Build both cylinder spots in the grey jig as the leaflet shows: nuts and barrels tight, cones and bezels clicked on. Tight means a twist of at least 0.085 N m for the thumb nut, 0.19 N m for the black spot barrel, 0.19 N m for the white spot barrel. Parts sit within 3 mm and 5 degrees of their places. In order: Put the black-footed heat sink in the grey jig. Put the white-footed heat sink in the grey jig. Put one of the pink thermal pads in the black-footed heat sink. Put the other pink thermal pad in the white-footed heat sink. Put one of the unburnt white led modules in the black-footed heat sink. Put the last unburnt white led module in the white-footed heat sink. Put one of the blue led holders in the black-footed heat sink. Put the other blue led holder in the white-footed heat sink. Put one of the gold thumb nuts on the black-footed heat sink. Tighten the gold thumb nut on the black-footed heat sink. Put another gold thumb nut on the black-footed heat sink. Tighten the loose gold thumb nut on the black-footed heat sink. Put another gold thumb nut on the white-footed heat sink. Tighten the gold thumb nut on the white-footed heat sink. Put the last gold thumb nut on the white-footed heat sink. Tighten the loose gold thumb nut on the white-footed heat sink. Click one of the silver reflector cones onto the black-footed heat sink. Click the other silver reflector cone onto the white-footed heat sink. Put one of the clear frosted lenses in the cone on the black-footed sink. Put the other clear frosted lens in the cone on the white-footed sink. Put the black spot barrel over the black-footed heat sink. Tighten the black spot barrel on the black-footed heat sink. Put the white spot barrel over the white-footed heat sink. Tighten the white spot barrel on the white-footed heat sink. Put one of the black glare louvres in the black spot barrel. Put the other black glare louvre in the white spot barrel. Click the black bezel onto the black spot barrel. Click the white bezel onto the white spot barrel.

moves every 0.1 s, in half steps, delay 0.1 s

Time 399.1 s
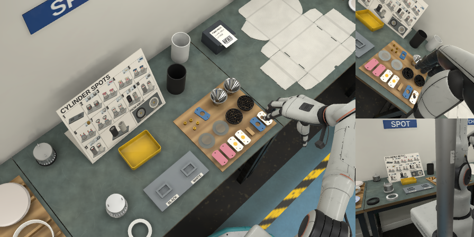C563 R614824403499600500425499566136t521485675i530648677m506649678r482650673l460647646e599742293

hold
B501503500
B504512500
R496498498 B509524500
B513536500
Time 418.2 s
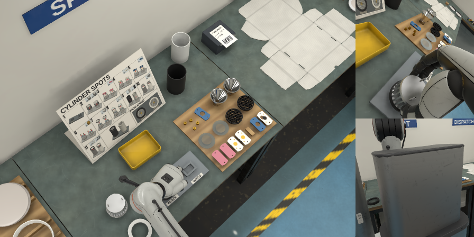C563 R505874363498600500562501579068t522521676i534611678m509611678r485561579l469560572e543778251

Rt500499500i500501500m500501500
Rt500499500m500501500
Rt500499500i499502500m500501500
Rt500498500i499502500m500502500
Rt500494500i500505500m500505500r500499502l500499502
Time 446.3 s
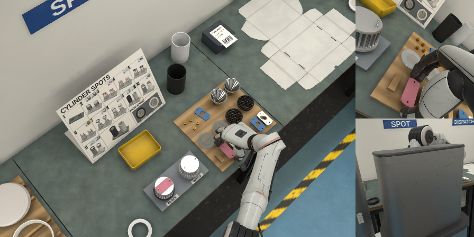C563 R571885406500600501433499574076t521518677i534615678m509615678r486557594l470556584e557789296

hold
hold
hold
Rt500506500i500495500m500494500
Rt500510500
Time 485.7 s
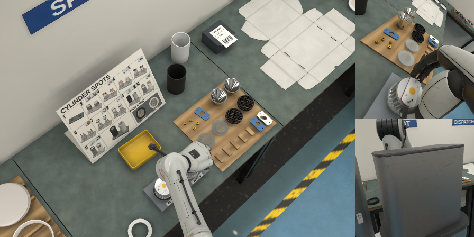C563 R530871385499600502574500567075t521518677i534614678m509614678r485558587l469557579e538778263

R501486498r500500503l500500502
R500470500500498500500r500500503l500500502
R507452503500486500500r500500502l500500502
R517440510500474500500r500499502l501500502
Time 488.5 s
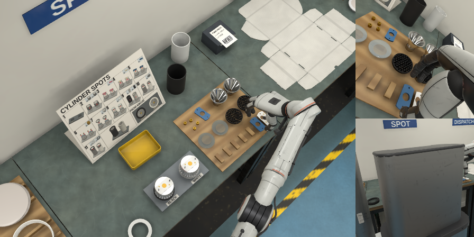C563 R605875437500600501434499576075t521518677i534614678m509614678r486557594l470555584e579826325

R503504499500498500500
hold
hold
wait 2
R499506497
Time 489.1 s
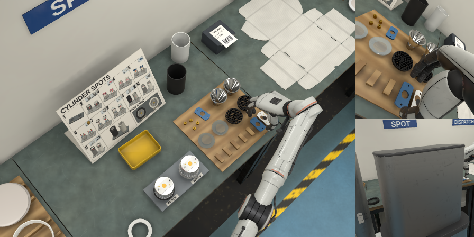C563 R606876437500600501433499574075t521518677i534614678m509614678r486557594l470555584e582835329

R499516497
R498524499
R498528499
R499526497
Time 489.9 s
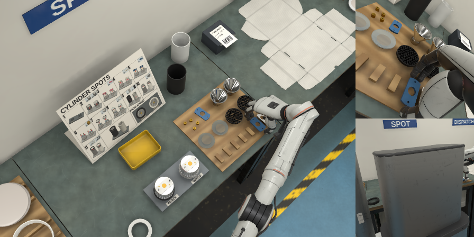C563 R606885437500600500433500574075t521518677i534614678m509614678r486557594l470555584e581830327

hold
hold
hold
Rt500505500i500495500m500495500
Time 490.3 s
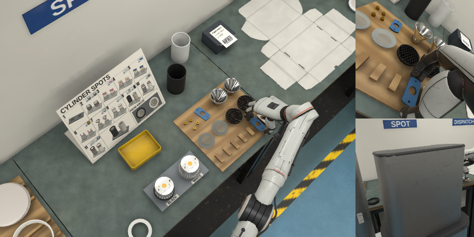C563 R606885437500600501433499574075t521518677i534614678m509614678r486557594l470555584e580829327

hold
Rt500505500i500495500m500495500
Rt499500500i499500500m500499500
Rt500504500i500499500m500498500r500500499l500500499
Rt500508499i500497500m500497499r500500496l500501497
Rt501511499i500495500m500496499l501501496
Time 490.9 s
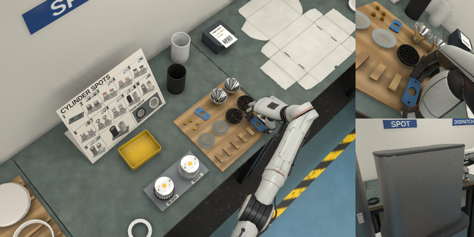C563 R606886437500600501433499574068t521521677i533610678m509610678r486557593l470555584e580829327

Rr500500496l501501496
Rt501510499i499494499m500494499r500500496l501501497
Rr500501496l501501497
Rr500501496l500501497
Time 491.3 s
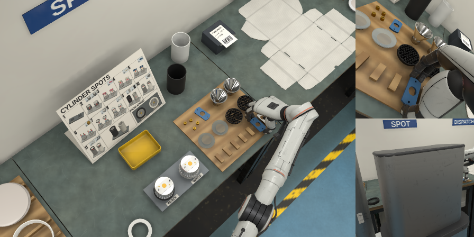C563 R606886437500600501433499574066t521523677i534610678m509610678r486557588l470557579e580829327

Rt500511499r500501496l500501497
hold
Rr500501496l500501497
hold
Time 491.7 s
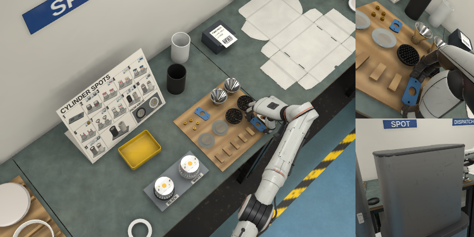C563 R606886437500600501433499574066t521522677i534609678m509610678r486558583l469558575e580829327

hold
Rt501511499r499502498l500500499
hold
hold
R496484498
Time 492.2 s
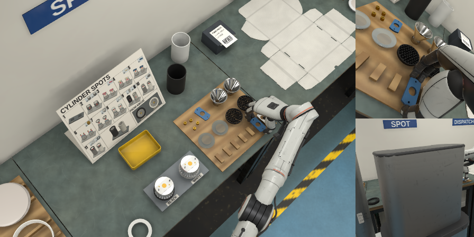C563 R606886437500600501433499574066t521522677i534609678m509610678r485560580l469559572e580829327

R495470497
R487452490500508500500
R478444481500518500500
R464446472500522500500
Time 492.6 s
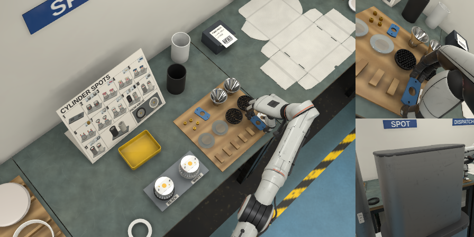C563 R604878436499600500437499577066t521522677i533609678m509610678r485560579l469559572e579826325

R455460468500522500500
R451466464501522498500
R442466458501526498500
R435468450500528500500
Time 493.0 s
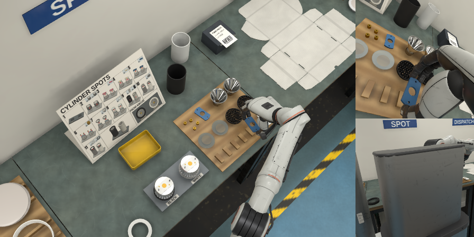C563 R595870429500600500451500587066t521522677i533609678m509609678r485560579l469559572e569804313

R426472446500530500500
R421474441500532500500
R415474436500534500500
R413476435498534499500
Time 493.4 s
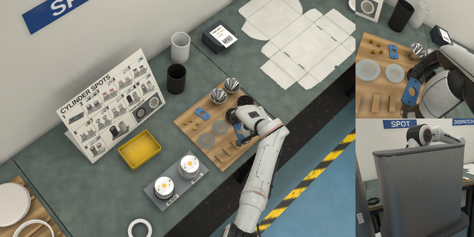C563 R578864417499600501474499597066t521522677i533609678m509609678r485560579l469559572e556787294

R412480437497534501500
R414482438497534501500
R415484436498534499500
R418484440498532499500
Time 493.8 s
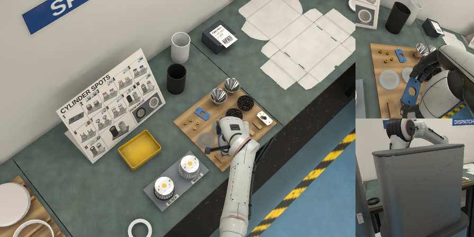C563 R560860403499600501502499600066t521522677i533609678m509609678r485560579l469559572e544779273

R417486441497532501500
R417488441496534500500
R416490439496534500500
R416490439496534500500
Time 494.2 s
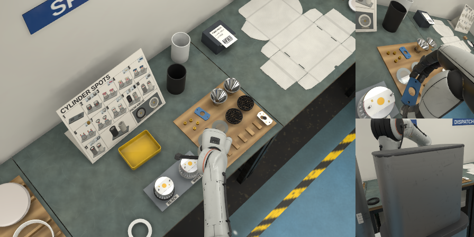C563 R542858390499600501528499596066t521522677i533609678m509609678r485560579l469559572e540778256

R414490438496534500500
R414490438497536501500
R414492438496536500500
R421494443496532500500
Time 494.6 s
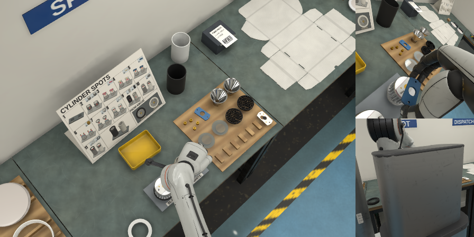C563 R523856376499600503553498585066t521522677i533609678m509609678r485560579l469559572e543778247

R425496447495530502500
R437496455495526502500
R450496466493520501500
R465498475493514501500
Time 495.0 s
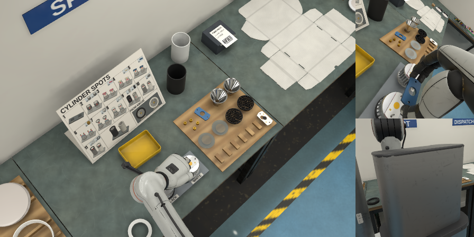C563 R508855365499600503570498571066t521522677i533609678m509609678r485560579l469559572e544778249

R478500485496508500500
R492500494497504501500
R498500499
hold
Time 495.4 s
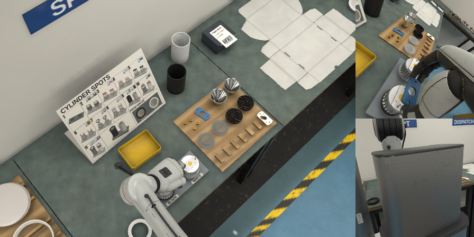C563 R504854362499600502574500567066t521522677i533609678m509609678r485560579l469559572e543778252

hold
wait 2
R502500501
hold
hold
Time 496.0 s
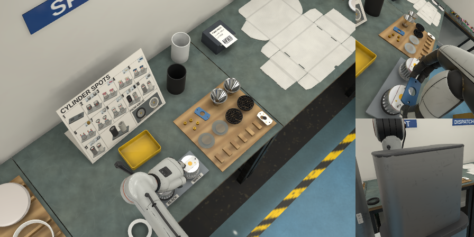C563 R504855363499600501574500567066t521522677i533609678m509609678r485560579l469559572e543778252

R500510500
R500520500
R502526501497500501500
R503528499
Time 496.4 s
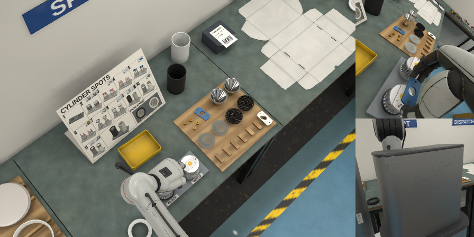C563 R504857363499600501574500567066t521522677i533609678m509609678r485560579l469559572e543778253

R503528499
R501522498
R500516500
R500510500
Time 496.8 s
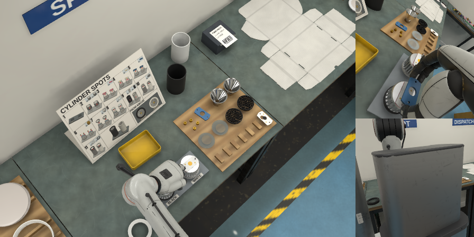C563 R504863363498600499574502567066t521522677i533609678m509609678r485560579l469559572e542778254

R500506500
hold
R501500498
R501500498
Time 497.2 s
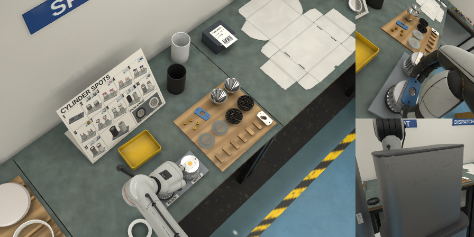C563 R504865363498600499574502567066t521522677i533609678m509609678r485560579l469559572e542778254

hold
R502502501
hold
hold
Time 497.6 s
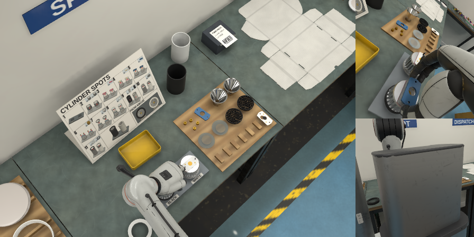C563 R504865363498600500574501567066t521522677i533609678m509609678r485560579l469559572e542778254

R500500500
hold
R500500500
hold
R501500498
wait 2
R500500500
hold
R500508500
R501516498
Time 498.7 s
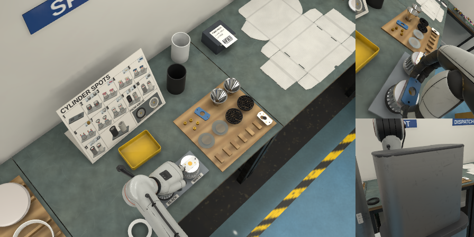C563 R504865363498600500574501567066t521522677i533609678m509610678r485560579l469559572e542778254

R501518498
R500512500t500508499i500496500m500496499r500501500
R500506500t500503500i500499500m500499500
Rt500499500i500501500m500501500r500499500
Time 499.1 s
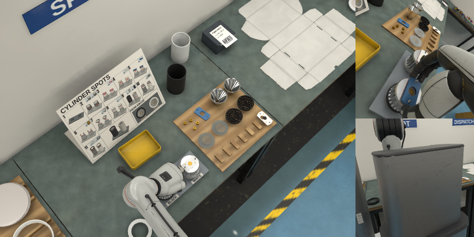C563 R504869363499600499574501567066t521522677i534609678m509610678r485560579l469559572e541778255

Rt500498500i500501500m500501500r500499500
Rt500498500i500502500m500502500
Rt500498500i500502500m500502500
Rt500497500i500503500m500503500
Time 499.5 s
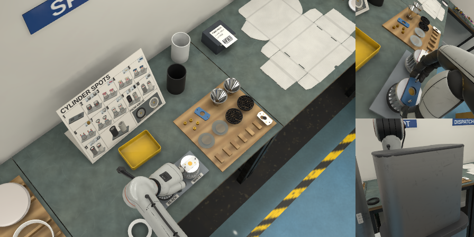C563 R504869363499600500574501567071t521520677i534612678m509612678r486560580l469559572e541778255

Rt500498500r500499502l500499502
Rr500498509l501497507
Rl501498505
Rr500499504l502497505
Rr500500503l501498504
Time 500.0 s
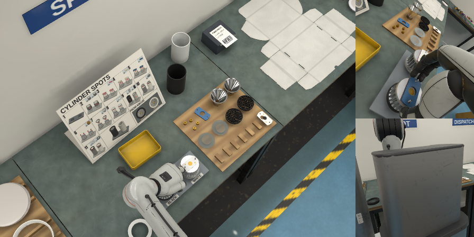C563 R504869363498600500574501567075t521518677i534614678m509614678r486557587l469556578e541778255

Rr500500503
Rr500500503l501500503
Rr500500503
R500498500r500500503l500501502
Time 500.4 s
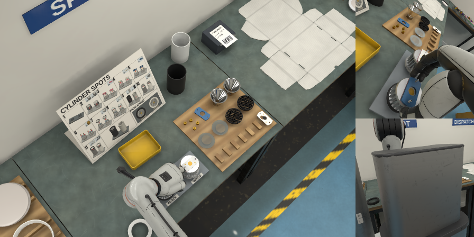C563 R504869363498600500574501567075t521518677i534614678m509614678r486557591l470554583e541778255

R500490500
R500480500l500501501
R502466501
R503460499
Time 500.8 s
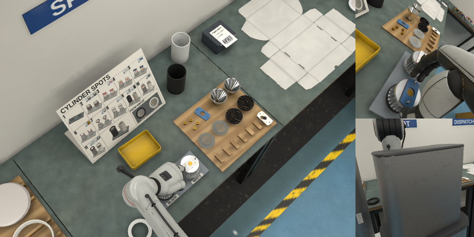C563 R504866363498600500574501567075t521518677i534614678m509614678r486557594l470555584e541778255

R501464498
R500474500
R500486500
hold
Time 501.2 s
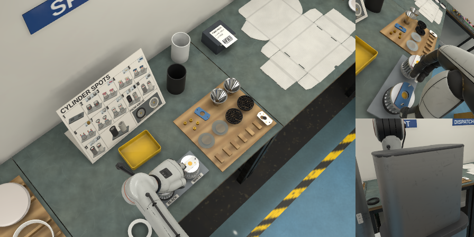C563 R504859363498600500574501567075t521518677i534614678m509614678r486557594l470556584e542778253

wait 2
B500498500
B499493500
B498485500
B498477500
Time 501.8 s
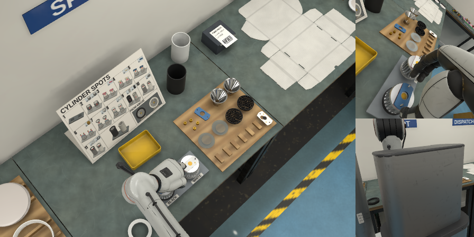C563 R505859363499600500574501567075t521518677i534614678m509614678r486557594l470556584e543778254

B497470500
B496464500
B496457501
B496451501
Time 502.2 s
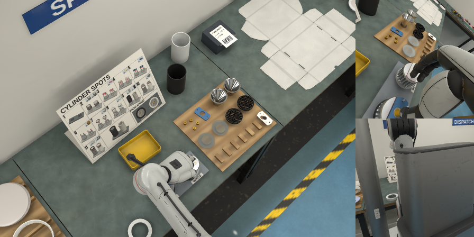C563 R514859372499600500574501567075t521518677i534614678m509614678r486557594l470556584e553778263

B495445500
B494440500
B493437500
B493434501
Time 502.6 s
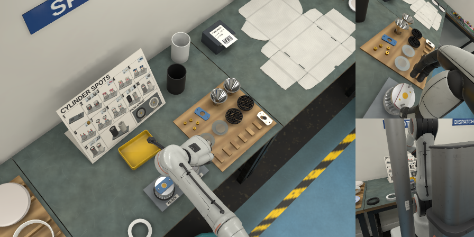C563 R531859388499600500574501567075t521518677i534614678m509614678r486557594l470556584e570778279

B493432501
B493431500
B493430500
B493429501
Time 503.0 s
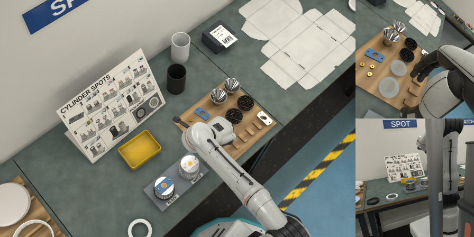C563 R553859408498600500574501567075t521518677i534614678m509614678r486557594l470556584e592778299

B493431501
B493434500
B494437500
B494440501
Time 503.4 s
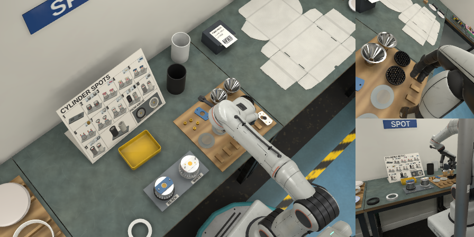C563 R576859429498600499574502567075t521518677i534614678m509614678r486557594l470556584e614778320

B495445501
B495450500
B496456500
B496462500
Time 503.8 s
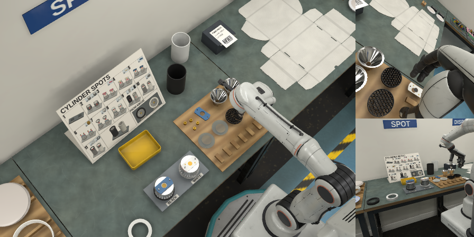C563 R594859446498600499574502568075t521518677i534614678m509614678r486557594l470556584e632778337

B497469500
B497476500
R499498497502502501500 B498483500
B499491500
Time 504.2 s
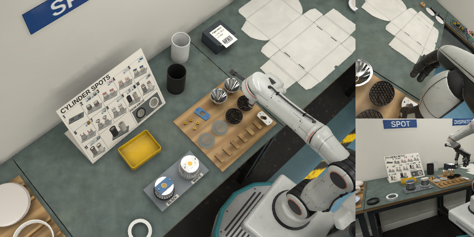C563 R604859456498600499574502568075t521518677i534614678m509614678r486557594l470556584e643778347

R498500499500500500500
R498500499
hold
hold
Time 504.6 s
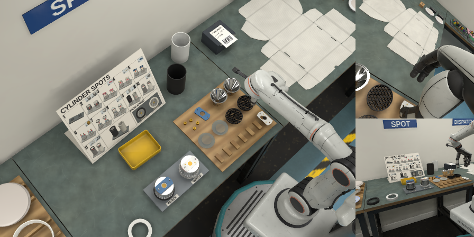C563 R606859457498600499574502567075t521518677i534614678m509614678r486557594l470556584e644778348

hold
R489494499500490500500i500501500m500501500
R475492497500478500500
R465492495500470500500
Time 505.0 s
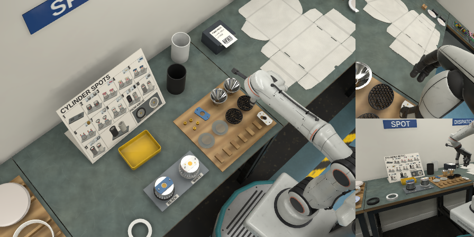C563 R604858457498600499570502571076t521518677i534615678m509615678r486557594l470556584e645778348

R456496495500466500500
R453498496502464501500
R453500496502462501500
R454502494502462501500
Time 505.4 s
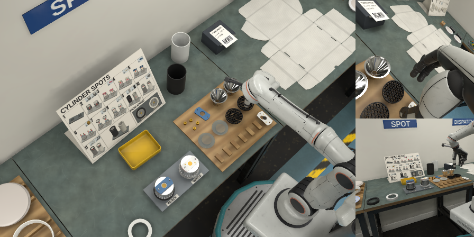C563 R594858456499600499549501587076t521518677i534615678m509615678r486557594l470556584e646778346

R454502494502464501500
R454502494501464503500
R453504496501462503500
R453506496501462503500
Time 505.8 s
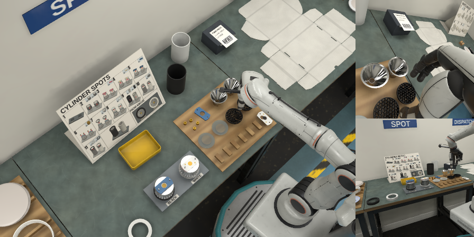C563 R584859455500600500523500597076t521518677i534615678m509615678r486557594l470556584e648778345

R454508494501464503500
R454508494501464503500
R456508495501464503500
R456510495501464503500
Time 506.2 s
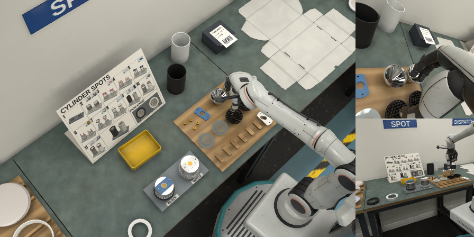C563 R574860454500600500495500600076t521518677i534615678m509615678r486557594l470556584e648778345

R455512497501462503500
R455512497501462503500
R456514495501464503500
R458516496501464503500
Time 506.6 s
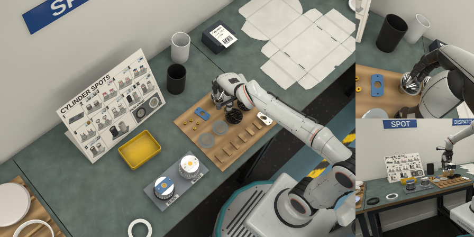C563 R563863454501600500466500594076t521518677i534615678m509615678r486557594l470556584e646778347

R458518496501462503500
R460520497500464504500
R461524497500464504500
R464526497501464503500
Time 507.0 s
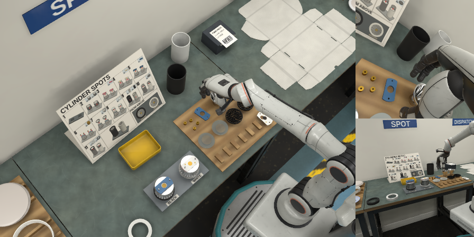C563 R554867453500600501441499581076t521518677i534615678m509615678r486557594l470556584e642778351

R466530497501464503500
R472534498500464504500
R478538499500464504500
R487536499498470504500
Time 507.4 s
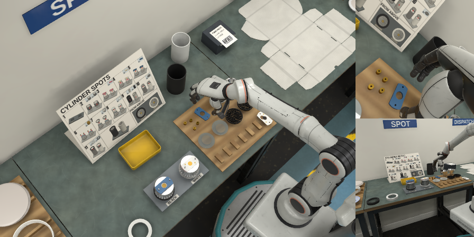C563 R547874452499600502421499561076t521518677i534615678m509615678r486557594l470556584e638778357

R494530499498478504500
R500516500501488503500
hold
R503498499499500502500
